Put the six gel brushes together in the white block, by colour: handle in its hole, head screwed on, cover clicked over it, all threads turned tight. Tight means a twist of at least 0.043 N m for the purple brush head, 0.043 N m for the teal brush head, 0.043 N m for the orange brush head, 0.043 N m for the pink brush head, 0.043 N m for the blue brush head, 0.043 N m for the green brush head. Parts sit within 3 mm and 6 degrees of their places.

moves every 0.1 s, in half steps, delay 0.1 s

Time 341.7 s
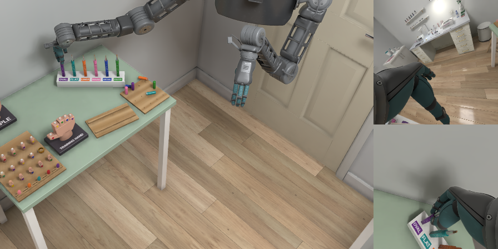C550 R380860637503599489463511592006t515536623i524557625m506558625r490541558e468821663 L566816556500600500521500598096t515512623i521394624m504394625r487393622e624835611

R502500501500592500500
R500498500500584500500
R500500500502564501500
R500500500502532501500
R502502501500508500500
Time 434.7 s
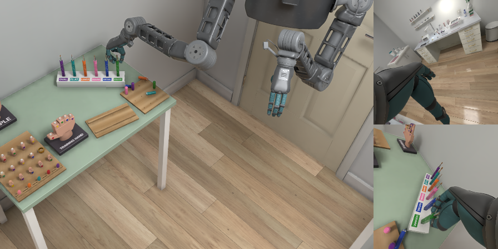C550 R443860641510600499401510512015t514532624i524562625m506562625r490541566e531798584 L593799530500600500521500598096t515512623i521394624m504394625r487393622e651818585

R500500500497458501500
hold
R499500497498498499500
hold
Rt501501500i500499500
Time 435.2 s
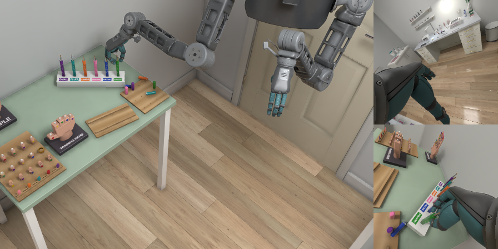C550 R443860641509600501402509483015t514532624i524562625m506562625r490541566e531807593 L593799530500600500521500598096t515512623i521394624m504394625r487393622e651818585

R501502498500502500500t501505500i500496500m501496500
R500502500500504500500
R500502500500506500500t500504500i500495500
R500500500500508500500t500501500i500499500m500501500
R500500500500534500500t500506498i499498499m499499499r500500499
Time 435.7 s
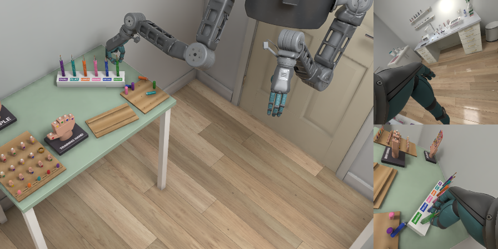C550 R442860641509600501401509486009t515535625i524559626m507558625r490541566e531806592 L593799530500600500521500598096t515512623i521394624m504394625r487393622e651818585

R500502500498574499500t501510496i499496498m499497498r500500497e497440442
R500502500498600499500
R500498500500608500500i499495498r500500497
R501498503502602501500m500497499r500500497
R499498502502590501500t503508498
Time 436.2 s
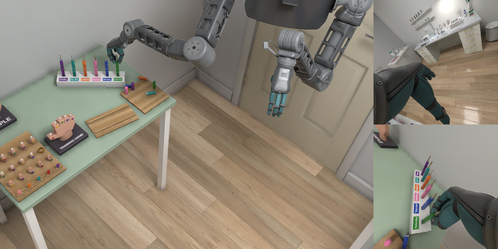C550 R443861641508599492417511554006t514537623i524559625m506558624r490541562e529791580 L593799530500600500521500598096t515512623i521394624m504394625r487393622e651818585

R499498502503580499500r500500497e451414483
R499500502501576498500
R500500500500578500500m500497499r500501497
R502500501500580500500
R502500501500590500500
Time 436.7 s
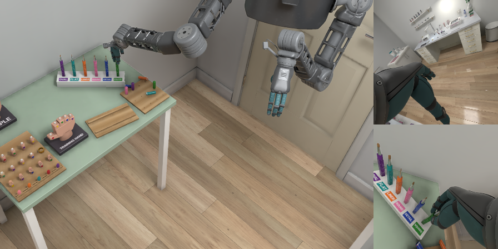C550 R443861641502599489473511596006t515537624i524559625m506558624r490541558e519774576 L593799530500600500521500598096t515512623i521394624m504394625r487393622e651818585

R501500503500602500500r499501498
R501500503500610500500
R501500503500612500500e432494546
R500500500500612500500
R500500500500612500500
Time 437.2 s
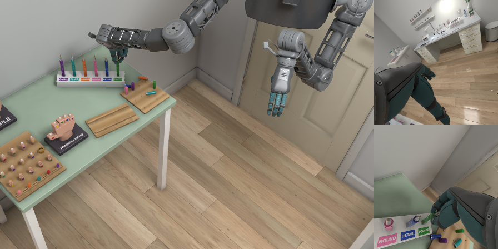C550 R443861641493599491560511579006t515537624i524559625m506558624r489542556e508776584 L593799530500600500521500598096t515512623i521394624m504394625r487393622e651818585

R500500500498612499500e431482562
R501500498497612501500
R499500497497612501500e445470557
R501502498497610501500
R500500500497576501500
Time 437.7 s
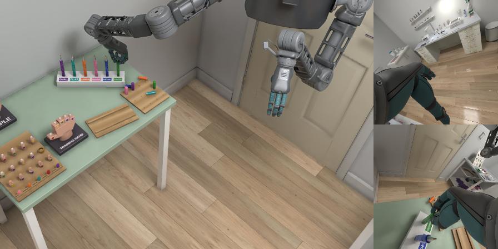C550 R443861641489599501599511492006t515537624i524559625m506558624r489542556e492772598 L593799530500600500521500598096t515512623i521394624m504394625r487393622e651818585

R501500498500534500500
hold
hold
hold
R499500502500496500500t501504499i499497499m500499499
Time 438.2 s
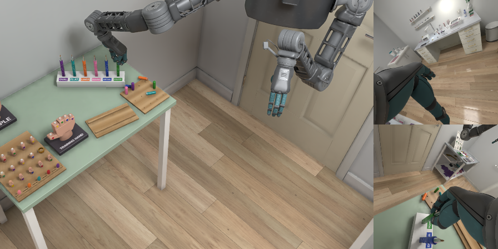C550 R443861641490599503594511468006t515537624i524559625m506558624r489542556e488769602 L593799530500600500521500598096t515512623i521394624m504394625r487393622e651818585

R499500502500488500500t499500500i500499500m500500501
R499500502500452500500t500498500i500502500m500502500e514508482
R500500500500414500500t500498500i500502500m500502500
R499500497500392500500
R500500500500388500500e555522443
